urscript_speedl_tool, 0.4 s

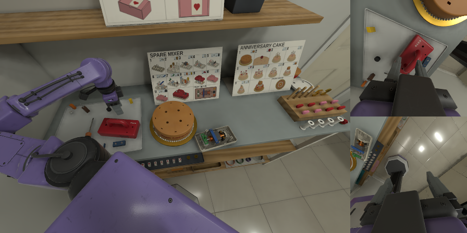R 423 251 11, 0 100 0, 86 0 -52, 94. L -270 472 375, -1 100 0, 37 0 -93, 40. Base. Head 31 55. Camera 623, 0 82 57, 100 0 0

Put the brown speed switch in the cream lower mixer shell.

speedl(in_tool([0.002, -0.002, -0.001, 0.00, 0.00, 0.00]), a=5) # right
rq_move(0) # right
speedl(in_tool([-0.003, 0.001, -0.001, 0.00, 0.00, 0.00]), a=5) # left
rq_move(147) # left
set_base([-0.004, 0.000, 0.014])
set_head([0.00, 0.00])
